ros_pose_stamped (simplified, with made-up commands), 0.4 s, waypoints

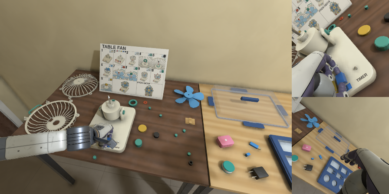R 279 -450 425, 0 0 -100, 100 0 0, 96, tips 15 -12 123, 21 106 124, 4 106 125, -13 107 122, -28 104 102. L 432 241 35, 0 -1 -100, -100 6 0, 10, tips 17 -29 107, 18 -63 108, 7 -45 63, -10 -43 56, -22 -42 51. Base. Head 10 44. Camera 131 14 637, 71 13 -69, 17 -98 0
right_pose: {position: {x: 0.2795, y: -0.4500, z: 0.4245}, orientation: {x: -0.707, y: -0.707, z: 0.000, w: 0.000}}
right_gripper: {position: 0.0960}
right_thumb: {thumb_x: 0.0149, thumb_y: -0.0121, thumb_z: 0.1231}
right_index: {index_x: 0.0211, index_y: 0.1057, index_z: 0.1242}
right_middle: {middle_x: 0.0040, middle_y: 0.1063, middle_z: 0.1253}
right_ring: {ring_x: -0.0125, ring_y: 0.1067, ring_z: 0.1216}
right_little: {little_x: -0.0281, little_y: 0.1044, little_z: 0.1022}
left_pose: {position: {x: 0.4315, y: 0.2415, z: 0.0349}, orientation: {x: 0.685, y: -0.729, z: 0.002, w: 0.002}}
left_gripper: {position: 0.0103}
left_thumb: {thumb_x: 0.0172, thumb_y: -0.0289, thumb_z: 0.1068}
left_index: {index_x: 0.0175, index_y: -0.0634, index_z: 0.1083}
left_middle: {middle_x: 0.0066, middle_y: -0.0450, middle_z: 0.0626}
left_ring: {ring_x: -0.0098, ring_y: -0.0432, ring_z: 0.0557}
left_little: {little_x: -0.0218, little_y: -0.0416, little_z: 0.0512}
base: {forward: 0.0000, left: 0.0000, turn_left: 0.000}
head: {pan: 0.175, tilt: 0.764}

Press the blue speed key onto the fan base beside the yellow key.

right_pose: {position: {x: 0.2794, y: -0.4500, z: 0.4246}, orientation: {x: -0.707, y: -0.707, z: 0.000, w: 0.000}}
left_pose: {position: {x: 0.4315, y: 0.2412, z: 0.0243}, orientation: {x: 0.685, y: -0.729, z: 0.002, w: 0.002}}
left_gripper: {position: 0.0000}
left_thumb: {thumb_x: 0.0181, thumb_y: -0.0449, thumb_z: 0.0988}
left_index: {index_x: 0.0216, index_y: -0.0464, index_z: 0.0983}
left_middle: {middle_x: 0.0066, middle_y: -0.0451, middle_z: 0.0626}
left_ring: {ring_x: -0.0099, ring_y: -0.0435, ring_z: 0.0556}
left_little: {little_x: -0.0210, little_y: -0.0407, little_z: 0.0518}
